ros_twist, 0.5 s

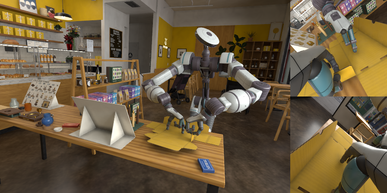R 698 -36 21, 15 1 -99, -1 100 0, 69, tips 21 -4 153, 20 117 154, 9 54 88. L 797 119 55, 3 0 -100, -1 100 0, 0, tips 24 -49 131, 29 -68 134, 9 -55 80. Base. Camera 1881 375 530, -84 -49 -21, -51 86 4

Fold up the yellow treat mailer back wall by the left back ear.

right_twist: {linear: {x: 0.000, y: 0.000, z: 0.000}, angular: {x: 0.00, y: 0.00, z: 0.00}}
right_gripper: {position: 0.066}
right_thumb: {thumb_x: 0.000, thumb_y: -0.002, thumb_z: -0.002}
right_index: {index_x: 0.000, index_y: 0.000, index_z: 0.000}
right_middle: {middle_x: 0.000, middle_y: 0.000, middle_z: 0.002}
left_twist: {linear: {x: -0.073, y: 0.000, z: 0.020}, angular: {x: 0.00, y: -0.16, z: 0.00}}
left_gripper: {position: 0.000}
left_thumb: {thumb_x: -0.001, thumb_y: -0.003, thumb_z: 0.000}
left_index: {index_x: -0.002, index_y: 0.002, index_z: 0.000}
left_middle: {middle_x: 0.000, middle_y: 0.000, middle_z: 0.000}
cmd_vel: {linear: {x: 0.000, y: 0.000}, angular: {z: 0.000}}
